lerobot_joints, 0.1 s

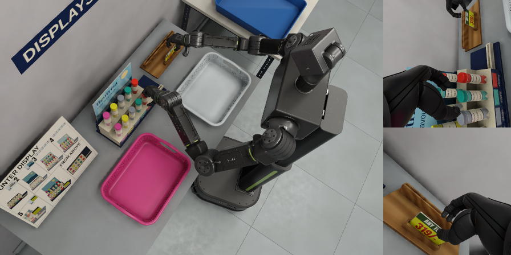R joints 22 29 -26 76 7 -49 40, 603 -312 119, 12 -4 -99, 96 -26 13, 22, tips 12 22 104, 20 57 105, 5 57 105, -9 34 56, -18 33 50. L joints 34 18 -41 91 23 -60 -24, 602 65 226, 41 24 -88, -54 84 -2, 41, tips 12 -12 105, 20 -66 105, 5 -66 106, -8 -34 55, -18 -33 50. Torso joints 908. Base. Camera 390 704 1641, -1 -38 -93, -94 -31 14
{"right_j1.pos": 22.3, "right_j2.pos": 29.0, "right_j3.pos": -25.9, "right_j4.pos": 75.7, "right_j5.pos": 7.5, "right_j6.pos": -49.4, "right_j7.pos": 40.3, "right_grip.pos": 27, "right_thumb_x.pos": 12.4, "right_thumb_y.pos": 22.3, "right_thumb_z.pos": 104.1, "right_index_x.pos": 20.3, "right_index_y.pos": 57.0, "right_index_z.pos": 105.2, "right_middle_x.pos": 5.2, "right_middle_y.pos": 56.6, "right_middle_z.pos": 104.8, "right_ring_x.pos": -8.5, "right_ring_y.pos": 33.9, "right_ring_z.pos": 55.6, "right_little_x.pos": -17.9, "right_little_y.pos": 32.9, "right_little_z.pos": 49.9, "left_j1.pos": 34.0, "left_j2.pos": 17.8, "left_j3.pos": -41.4, "left_j4.pos": 90.5, "left_j5.pos": 22.7, "left_j6.pos": -60.2, "left_j7.pos": -24.0, "left_grip.pos": 51, "left_thumb_x.pos": 12.3, "left_thumb_y.pos": -12.4, "left_thumb_z.pos": 104.6, "left_index_x.pos": 20.5, "left_index_y.pos": -65.7, "left_index_z.pos": 105.5, "left_middle_x.pos": 5.0, "left_middle_y.pos": -66.4, "left_middle_z.pos": 105.8, "left_ring_x.pos": -8.2, "left_ring_y.pos": -33.6, "left_ring_z.pos": 55.3, "left_little_x.pos": -17.9, "left_little_y.pos": -32.6, "left_little_z.pos": 50.1, "t1.pos": 908.5, "forward.pos": 0.0, "left.pos": 0.0, "turn_left.pos": 0.0}

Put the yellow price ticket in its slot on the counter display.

{"right_j1.pos": 22.2, "right_j2.pos": 28.5, "right_j3.pos": -25.8, "right_j4.pos": 74.5, "right_j5.pos": 6.9, "right_j6.pos": -47.9, "right_j7.pos": 40.6, "right_grip.pos": 27, "right_thumb_x.pos": 12.3, "right_thumb_y.pos": 22.2, "right_thumb_z.pos": 104.1, "right_index_x.pos": 19.7, "right_index_y.pos": 56.9, "right_index_z.pos": 104.6, "right_middle_x.pos": 5.2, "right_middle_y.pos": 56.8, "right_middle_z.pos": 104.9, "right_ring_x.pos": -8.6, "right_ring_y.pos": 33.9, "right_ring_z.pos": 55.7, "right_little_x.pos": -17.2, "right_little_y.pos": 33.1, "right_little_z.pos": 49.9, "left_j1.pos": 34.0, "left_j2.pos": 17.8, "left_j3.pos": -41.4, "left_j4.pos": 90.6, "left_j5.pos": 22.7, "left_j6.pos": -60.2, "left_j7.pos": -24.0, "left_grip.pos": 51, "left_thumb_x.pos": 12.0, "left_thumb_y.pos": -11.7, "left_thumb_z.pos": 104.6, "left_index_x.pos": 20.4, "left_index_y.pos": -65.8, "left_index_z.pos": 105.4, "left_middle_x.pos": 5.0, "left_middle_y.pos": -66.6, "left_middle_z.pos": 105.8, "left_ring_x.pos": -8.2, "left_ring_y.pos": -33.3, "left_ring_z.pos": 54.7, "left_little_x.pos": -17.4, "left_little_y.pos": -32.7, "left_little_z.pos": 49.4, "t1.pos": 908.5, "forward.pos": -0.1, "left.pos": -0.1, "turn_left.pos": 0.0}
